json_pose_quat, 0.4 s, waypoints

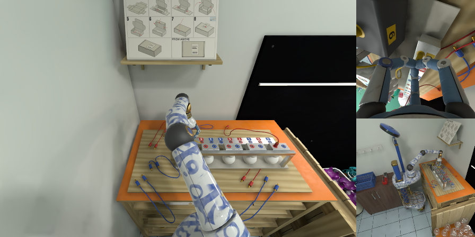R 596 69 962, -23 -25 -94, 95 -28 -16, 0, tips 0 -6 133, 2 4 133, -9 3 133. Base. Head 0 40. Camera 22 151 1603, 77 0 -64, 0 -100 0
{"arm": {"position": [0.596, 0.069, 0.962], "rotation": [0.028, 0.783, 0.599, -0.168], "gripper": 0.000, "thumb": [0.000, -0.006, 0.133], "index": [0.002, 0.004, 0.133], "middle": [-0.009, 0.003, 0.133]}, "base": [0.000, 0.000, 0.000], "head": [0.002, 0.700]}

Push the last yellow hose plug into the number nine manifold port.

{"arm": {"position": [0.597, 0.069, 0.953], "rotation": [0.025, 0.782, 0.599, -0.171], "thumb": [0.000, 0.004, 0.127], "index": [-0.007, -0.004, 0.124], "middle": [0.005, -0.003, 0.125]}}
